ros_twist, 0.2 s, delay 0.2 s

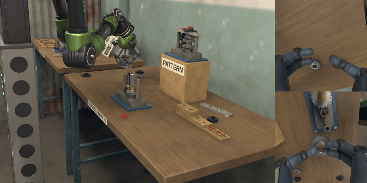R 393 16 164, 0 1 -100, -100 8 0, 17, tips 0 -17 128, 12 17 130, -12 19 131. L 539 351 88, -1 0 -100, 48 88 0, 33, tips 0 25 129, 12 -25 131, -12 -25 131. Base. Camera -224 -1330 529, 43 84 -32, 90 -44 3

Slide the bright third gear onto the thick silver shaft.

right_twist: {linear: {x: -0.035, y: -0.193, z: 0.012}, angular: {x: 0.03, y: 0.02, z: 0.14}}
right_gripper: {position: 0.003}
right_thumb: {thumb_x: 0.000, thumb_y: 0.000, thumb_z: 0.000}
right_index: {index_x: 0.000, index_y: 0.000, index_z: 0.000}
right_middle: {middle_x: 0.000, middle_y: 0.000, middle_z: 0.000}
left_twist: {linear: {x: 0.122, y: -0.093, z: -0.063}, angular: {x: 0.01, y: -0.01, z: -0.04}}
left_gripper: {position: 0.033}
left_thumb: {thumb_x: 0.000, thumb_y: 0.000, thumb_z: 0.000}
left_index: {index_x: 0.000, index_y: 0.000, index_z: 0.000}
left_middle: {middle_x: 0.000, middle_y: 0.000, middle_z: 0.000}
cmd_vel: {linear: {x: 0.000, y: 0.000}, angular: {z: 0.00}}
